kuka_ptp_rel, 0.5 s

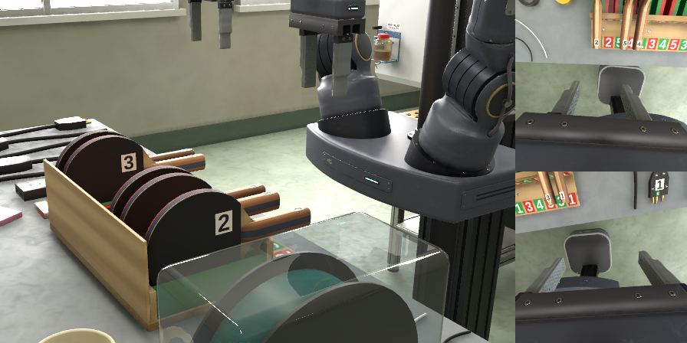R joints -21 12 -2 93 -19 82 23, 410 -168 289, 0 0 -100, 0 -100 0, 110. L joints -8 14 0 88 -20 82 12, 444 243 278, -1 0 -100, 1 -100 0, 60. Torso joints 534. Camera 994 972 460, -49 -81 -33, -86 52 1

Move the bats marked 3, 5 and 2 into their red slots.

R: PTP_REL {A1 2.27, A2 -3.72, A3 -1.45, A4 2.61, A5 -0.34, A6 -0.15, A7 -3.80}
L: PTP_REL {A1 -7.75, A2 12.25, A3 2.43, A4 -3.98, A5 -0.46, A6 -4.51, A7 13.32}
L: GRIP(28.4)
